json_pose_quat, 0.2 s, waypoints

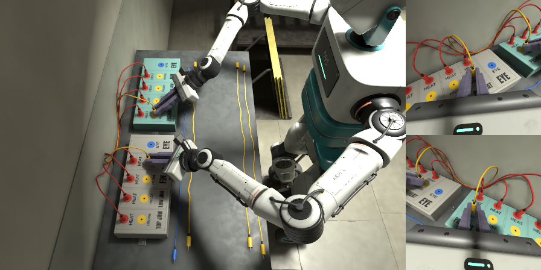R 675 -35 77, 76 32 -57, 39 -92 1, 13. L 673 177 77, 77 -30 -56, -37 -93 0, 13. Base. Camera 489 661 971, 1 -55 -83, -100 -3 1
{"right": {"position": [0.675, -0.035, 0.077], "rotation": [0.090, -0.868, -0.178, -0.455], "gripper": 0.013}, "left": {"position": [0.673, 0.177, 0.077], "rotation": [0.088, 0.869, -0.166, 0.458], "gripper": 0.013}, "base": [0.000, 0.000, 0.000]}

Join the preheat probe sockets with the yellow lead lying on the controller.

{"right": {"position": [0.674, -0.035, 0.079], "rotation": [0.090, -0.869, -0.178, -0.453], "gripper": 0.000}, "left": {"position": [0.672, 0.177, 0.079], "rotation": [0.087, 0.870, -0.166, 0.456], "gripper": 0.000}}
